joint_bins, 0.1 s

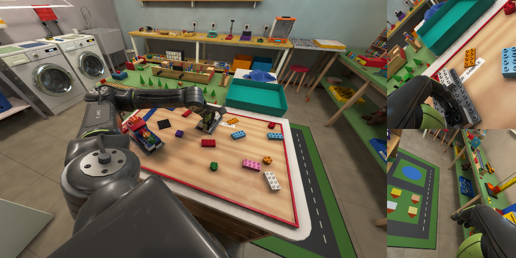R joints -9 83 53 111 88 -98 15, 354 -468 254, 0 0 -100, 100 0 0, 96, tips 15 -12 123, 21 106 124, 4 106 125, -13 107 122, -28 104 102. L joints 68 76 -71 123 52 -72 64, 454 328 56, 1 -2 -100, -97 -23 0, 25, tips 15 -26 124, 23 -66 125, 6 -66 125, -10 -43 56, -22 -42 51. Torso joints 314. Base. Head 44 45. Camera 75 54 486, 50 50 -71, 70 -71 0

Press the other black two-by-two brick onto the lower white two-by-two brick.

128 128 128 128 128 128 128 255 128 128 128 128 128 128 128 128 128 128 128 128 128 128 128 128 126 128 126 129 126 127 27 128 128 128 128 128 128 128 128 128 128 128 128 128 128 128 128 128 128 128 128 128
